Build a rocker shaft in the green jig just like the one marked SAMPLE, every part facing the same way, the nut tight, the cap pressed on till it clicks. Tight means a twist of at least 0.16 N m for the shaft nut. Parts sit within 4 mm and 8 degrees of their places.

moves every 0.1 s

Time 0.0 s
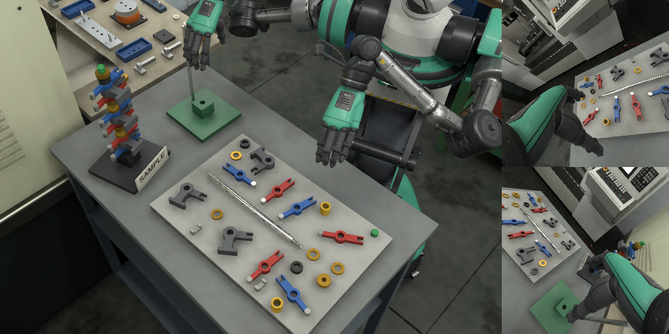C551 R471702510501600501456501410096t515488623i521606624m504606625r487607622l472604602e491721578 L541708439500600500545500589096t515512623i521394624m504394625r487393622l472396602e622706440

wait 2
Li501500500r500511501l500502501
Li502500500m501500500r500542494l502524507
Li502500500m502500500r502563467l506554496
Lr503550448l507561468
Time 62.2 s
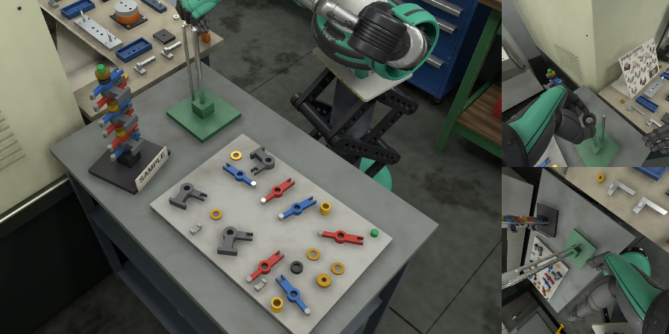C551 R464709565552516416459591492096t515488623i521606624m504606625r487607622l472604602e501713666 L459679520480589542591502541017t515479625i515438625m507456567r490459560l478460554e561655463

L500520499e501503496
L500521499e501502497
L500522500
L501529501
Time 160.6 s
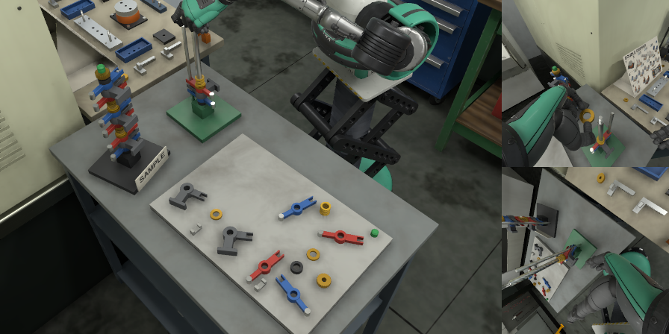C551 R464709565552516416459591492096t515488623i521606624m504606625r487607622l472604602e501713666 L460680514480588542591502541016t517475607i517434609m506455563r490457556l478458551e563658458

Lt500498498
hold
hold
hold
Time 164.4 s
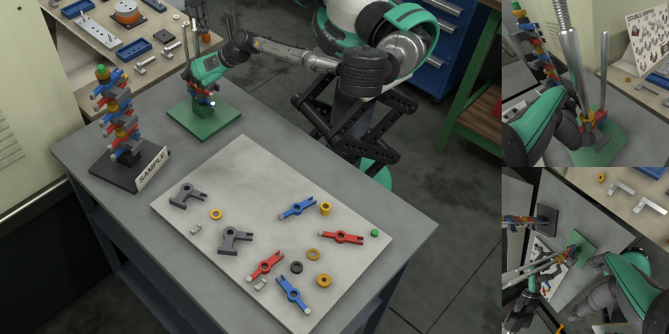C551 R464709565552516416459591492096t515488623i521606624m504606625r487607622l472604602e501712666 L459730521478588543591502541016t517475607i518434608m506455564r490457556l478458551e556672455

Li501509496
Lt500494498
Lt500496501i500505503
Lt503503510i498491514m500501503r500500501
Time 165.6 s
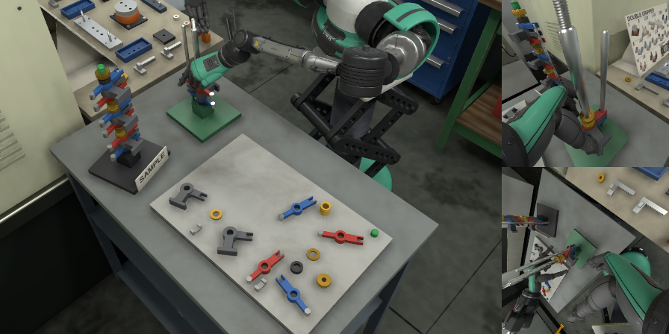C551 R464709565552516416459591492096t515488623i521606624m504606625r487607622l472604602e501712666 L459730521479588543591502541069t515510623i515395624m506457575r490459564l479461559e556672455

L506480488t500484501i500511501r500501502
L512478476t500487500i500512500
L518482466499501500500t500487500i500513500
L523489459498504500500t500492500i500513500e540502479
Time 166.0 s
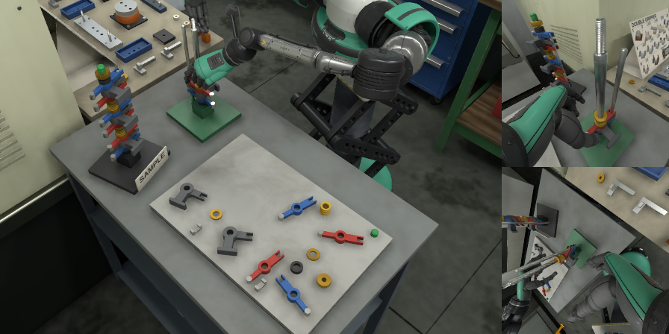C551 R464709565552516416459591492096t515488623i521606624m504606625r487607622l472604602e501712666 L464723512478588542591503541044t515492624i515410625m506457575r490460566l479461559e565671450

L527495456496509502500t500492500i500512500e546507478
L532503456493515503500t500490499m500500499r500500499e550515478
L535508457491519505500t500499500i500501500m500499500r500501500e552522480
L536512458490521505500t500498500i500505500r500501500e551526484
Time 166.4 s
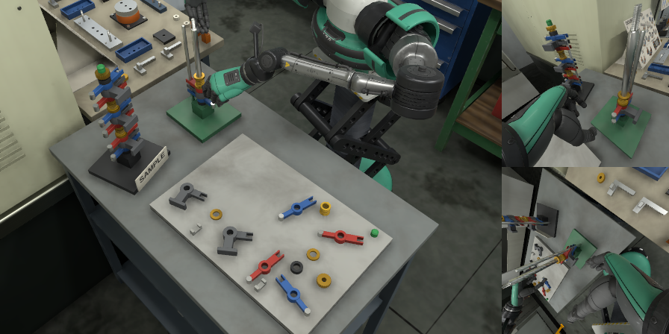C551 R464709565552516416459591492096t515488623i521606624m504606625r487607622l472604602e501713666 L477723494482591538597510522028t515482624i515422625m506457574r490460566l479461559e585676441

L536512458489522506500t501487498i502517497m500500498r500500498l500499498e550528489
L536513458489523505500t500496500i500504500m500501500r500499500l500499500e545527494
L536513457489522505500t500503501i500495501l500500501
L535511457489522506500m500500501
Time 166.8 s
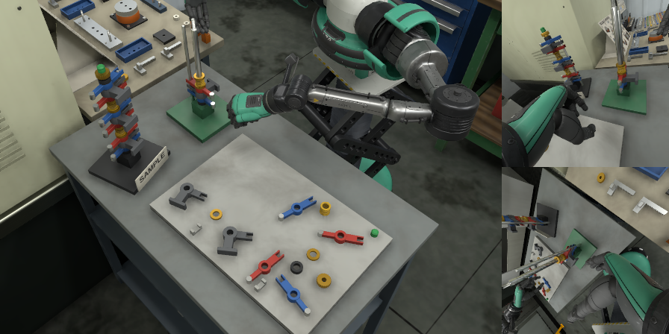C551 R464709565552516416459591492096t515488623i521606624m504606625r487607622l472604602e501713666 L492728475484595529598519490021t515478624i516427625m507457574r490460565l478461559e605688438

L536512458489523505500r500500501
L536512458489523505500t500502500
L537512458489523505500
L537512457489523505500
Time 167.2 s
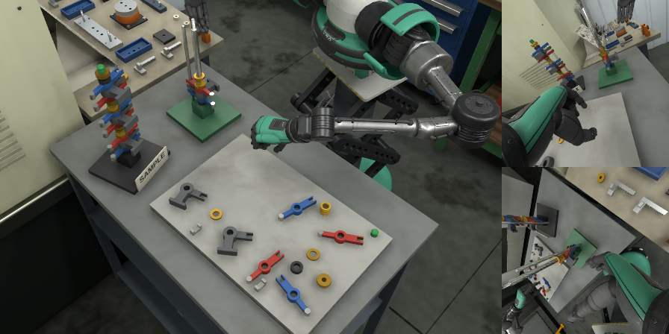C551 R464709565552516416459591492096t515488623i521606624m504606625r487607622l472604602e501713666 L507733458483597518587523456029t515483625i516423626m507457574r490460566l478461560e618695440

L537512457489522505500
L536513457489522505500
L536512457489523505500
L537513457489523504500
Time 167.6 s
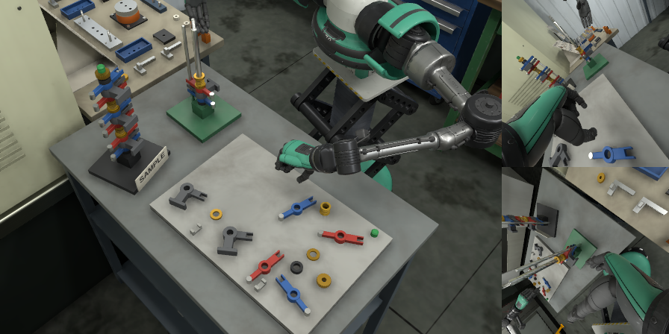C551 R464709565552516416459591492096t515488623i521606624m504606625r487607622l472604602e501713666 L522739439479597509567521428029t515483625i516423626m507457574r490460566l478461560e624697443

L537513457489522504500
L537513458489522504500
L537512457489523505500
L537512457489523505500
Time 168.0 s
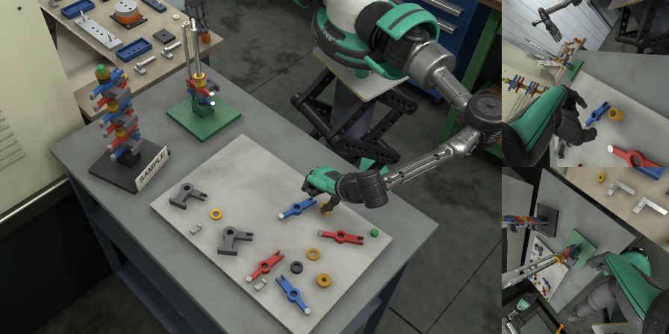C551 R464709565552516416459591492096t515488623i521606624m504606625r487607622l472604602e501713666 L538744421472596501539512409029t515483625i516423626m507457574r490460566l478461560e625698443

L536512458489522504500
L530511465490518503500
L522508474493514502500
L511504486496508500500
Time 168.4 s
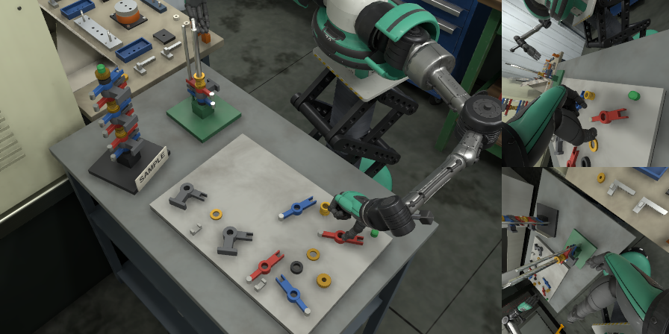C551 R464709565552516416459591492096t515488623i521606624m504606625r487607622l472604602e501713666 L550748407465594497514502401029t515483625i516423626m507457574r490460566l478461560e623698442

L503501495
hold
hold
hold
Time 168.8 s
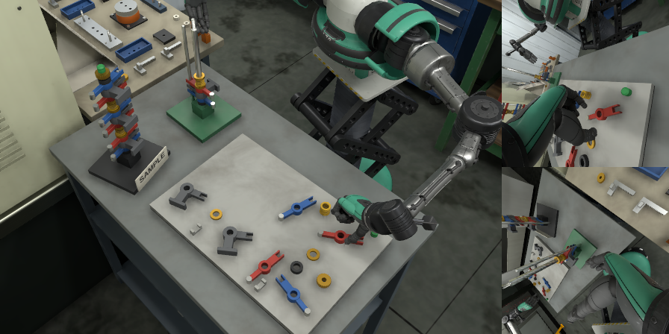C551 R464709565552516416459591492096t515488623i521606624m504606625r487607622l472604602e501713666 L551748405466594496512500401029t515483625i516423626m507457574r490460566l478461560e622698442

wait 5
L500500499
hold
hold
hold
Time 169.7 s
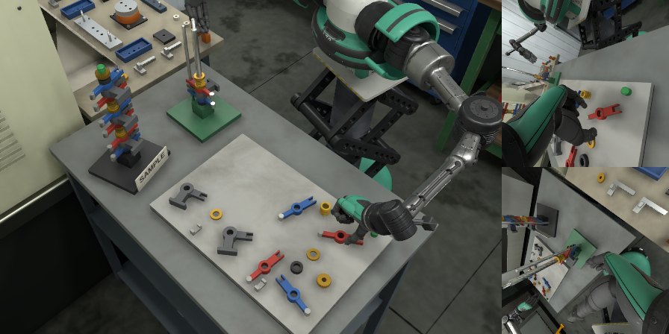C551 R464709565552516416459591492096t515488623i521606624m504606625r487607622l472604602e501713666 L551748405466594496512500401029t515483625i516423626m507457574r490460566l478461560e622698442

L500508504
L500516508500499500500
L500520507
L500519504
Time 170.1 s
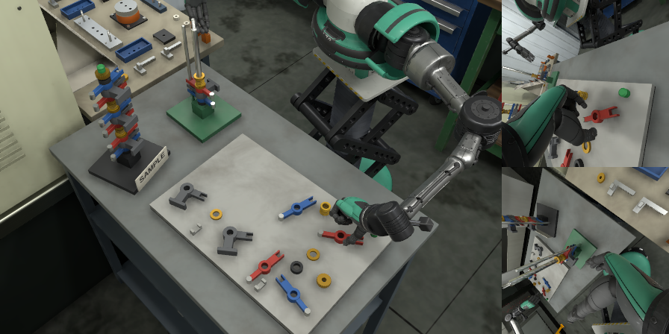C551 R464709565552516416459591492096t515488623i521606624m504606625r487607622l472604602e501713666 L551754407467594496512500401029t515483625i516423626m507457574r490460566l478461560e623699442

L500517502
L501515501
L501509500
hold
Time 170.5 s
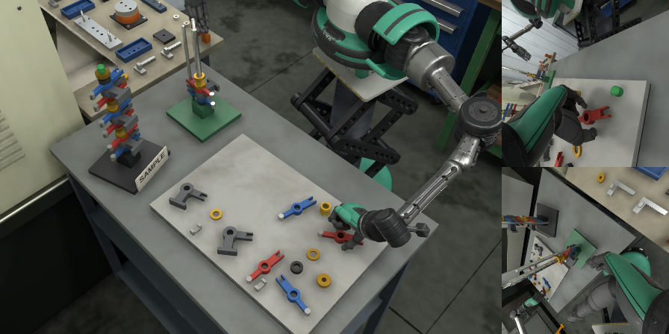C551 R464709565552516416459591492096t515488623i521606624m504606625r487607622l472604602e501713666 L551760408467594496512500401029t515483625i516423626m507457574r490460566l478461560e623699442

hold
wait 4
Lt500494500i500505500
hold
Lt500494500i500505500
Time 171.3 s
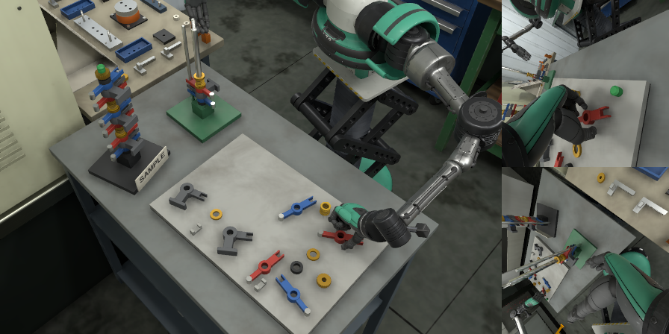C551 R464709565552516416459591492096t515488623i521606624m504606625r487607622l472604602e501713666 L551760408466594496512500401023t515479625i516427626m507457574r490460566l478461560e623699442

Lt500495500i500505500
Lt500495500i500505500
Lt500495500i500505500
Lt500495500i500506500
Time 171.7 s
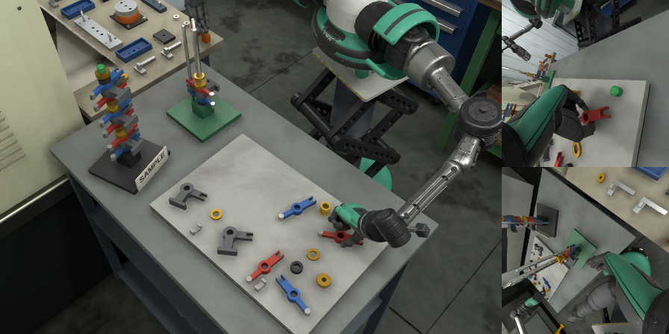C551 R464709565552516416459591492096t515488623i521606624m504606625r487607622l472604602e501713666 L551760408466594496512500401015t515474625i516432626m507457574r490460566l478461560e623699442

Lt500499499i500502499
Lt500494498i500507498m500500499r500500499l501500499
Lt501489497i501511497m500500497r500500497l501500497
Lt501486497i502513497
Li502512497m500500497r500500497l501500497
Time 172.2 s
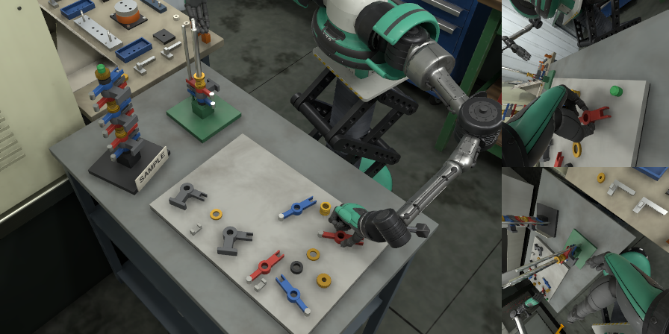C551 R464709565552516416459591492096t515488623i521606624m504606625r487607622l472604602e501713666 L551760408466594496512500401013t515473624i515433625m507456572r490460564l479461557e623699442

Lm500500497r500500497l501500497
Li501513497m500500497r500500497
Lm500500497r500500497l500500498
Lm500500497r500500497l500500498
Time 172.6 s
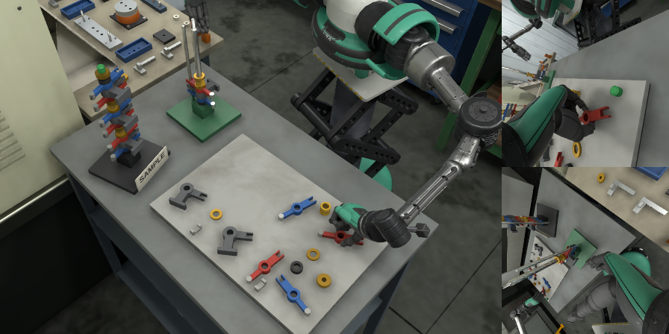C551 R464709565552516416459591492096t515488623i521606624m504606625r487607622l472604602e501713666 L551760408466594496512500401013t515473624i515433626m507456569r490460561l479461555e623699442

hold
Lm500500497r500499497l500499498
hold
hold
L500493500i502513496m500499498r499499499l500499499
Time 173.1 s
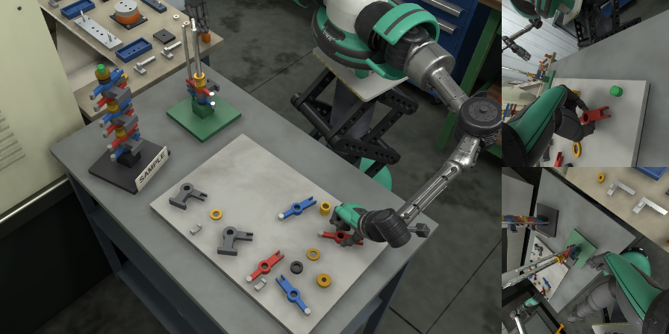C551 R464709565552516416459591492096t515488623i521606624m504606625r487607622l472604602e501713666 L551760408466594496512500401013t515473624i515433626m507456564r490459557l479460552e623699442

L499482501
L492477507500493500500
L480481518500481500500r500498499l500499500
L470489528499472500500
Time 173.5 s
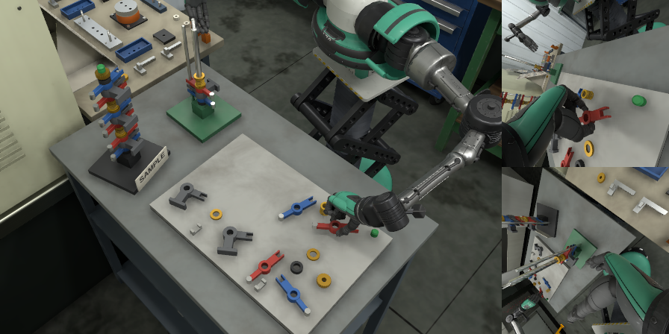C551 R464709565552516416459591492096t515488623i521606624m504606625r487607622l472604602e501713666 L545752412468594490529500404014t515473624i515434625m507455563r490457556l478459551e627699444

L464495533499466500500
L462498535500464500500
L461499536500463501500
L462499535500464501500
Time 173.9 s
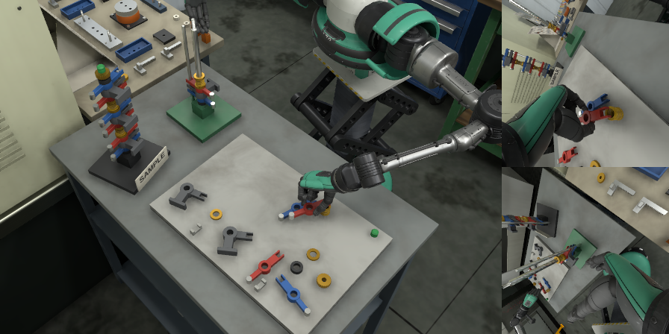C551 R464709565552516416459591492096t515488623i521606624m504606625r487607622l472604602e501712666 L530752426478594475572498431014t515473625i515434625m507455563r490457556l478458551e634699447

L464499533500467502500
L465499531500469502500
L466499531500470501500
L466499530499469501500
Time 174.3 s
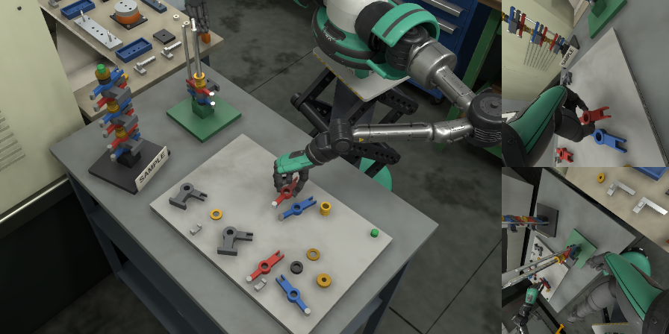C551 R464709565552516416459591492096t515488623i521606624m504606625r487607622l472604602e501712666 L518752437489594469593499464014t515473625i515434625m507455563r490457556l478458551e629699444

L465501529499469501500e456501483
L465504529499469501500e447498483
L474510521499477501500
L487518510499489501500
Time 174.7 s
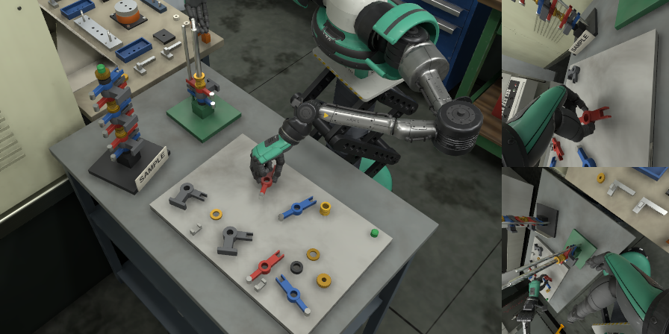C551 R464709565552516416459591492096t515488623i521606624m504606625r487607622l472604602e501713666 L505755448502594467600500506014t515473625i515434625m507455563r490457556l478458551e610698438

L498519503
L501514500
L501508500
Lt500487496i502512497
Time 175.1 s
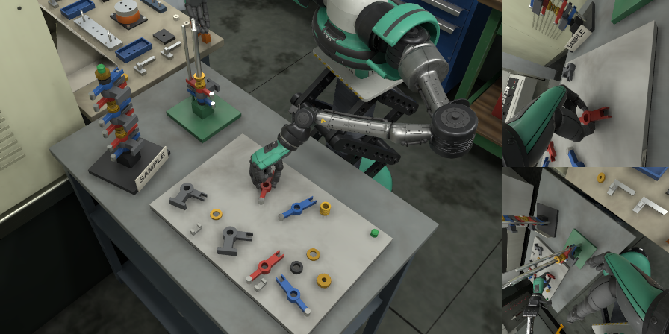C551 R464709565552516416459591492096t515488623i521606624m504606625r487607622l472604602e501713666 L505760448502594466600500506014t515473625i515434625m507455563r490457556l478458551e608700438

hold
hold
L500500500500499500500t500488497i501511497
Lt500495499i500505499
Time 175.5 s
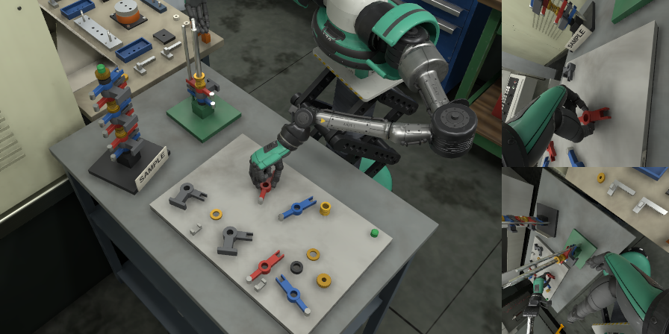C551 R464709565552516416459591492096t515488623i521606624m504606625r487607622l472604602e501713666 L505760448502594466600500507014t514473624i515434625m507455563r490457556l478458551e608700438

L500500501500500500500t501500500i500499500
Lt500501500
L500500500t500501500i500498500
Lt500502500i500498500
Lt500504500i500496500
